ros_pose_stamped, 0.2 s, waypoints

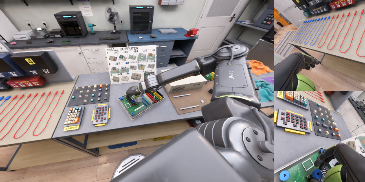R 416 -180 82, 0 -1 -100, 81 58 -1, 27, tips 15 26 124, 24 68 125, 6 68 126, -10 40 66, -21 39 60. L 349 470 220, 0 0 -100, -82 -57 0, 96, tips 15 12 123, 21 -106 124, 4 -106 125, -13 -107 122, -28 -104 102. Base. Head -28 48. Camera 91 -36 574, 59 -32 -74, -47 -88 0
right_pose: {position: {x: 0.4157, y: -0.1798, z: 0.0821}, orientation: {x: 0.456, y: 0.890, z: -0.004, w: 0.002}}
right_gripper: {position: 0.0270}
right_thumb: {thumb_x: 0.0148, thumb_y: 0.0258, thumb_z: 0.1243}
right_index: {index_x: 0.0241, index_y: 0.0679, index_z: 0.1254}
right_middle: {middle_x: 0.0064, middle_y: 0.0677, middle_z: 0.1258}
right_ring: {ring_x: -0.0096, ring_y: 0.0400, ring_z: 0.0660}
right_little: {little_x: -0.0213, little_y: 0.0387, little_z: 0.0600}
left_pose: {position: {x: 0.3488, y: 0.4696, z: 0.2205}, orientation: {x: 0.885, y: -0.465, z: -0.001, w: 0.002}}
left_gripper: {position: 0.0960}
left_thumb: {thumb_x: 0.0151, thumb_y: 0.0120, thumb_z: 0.1231}
left_index: {index_x: 0.0211, index_y: -0.1057, index_z: 0.1242}
left_middle: {middle_x: 0.0040, middle_y: -0.1062, middle_z: 0.1253}
left_ring: {ring_x: -0.0125, ring_y: -0.1069, ring_z: 0.1215}
left_little: {little_x: -0.0281, little_y: -0.1044, little_z: 0.1022}
base: {forward: 0.0000, left: 0.0000, turn_left: 0.000}
head: {pan: -0.490, tilt: 0.837}

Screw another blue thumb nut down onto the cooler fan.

right_pose: {position: {x: 0.4164, y: -0.1800, z: 0.0811}, orientation: {x: 0.455, y: 0.891, z: -0.003, w: 0.000}}
right_thumb: {thumb_x: 0.0146, thumb_y: 0.0252, thumb_z: 0.1243}
right_index: {index_x: 0.0241, index_y: 0.0678, index_z: 0.1254}
right_middle: {middle_x: 0.0064, middle_y: 0.0676, middle_z: 0.1258}
right_ring: {ring_x: -0.0096, ring_y: 0.0408, ring_z: 0.0663}
right_little: {little_x: -0.0211, little_y: 0.0386, little_z: 0.0601}
left_pose: {position: {x: 0.3490, y: 0.4696, z: 0.2193}, orientation: {x: 0.885, y: -0.465, z: -0.001, w: 0.002}}
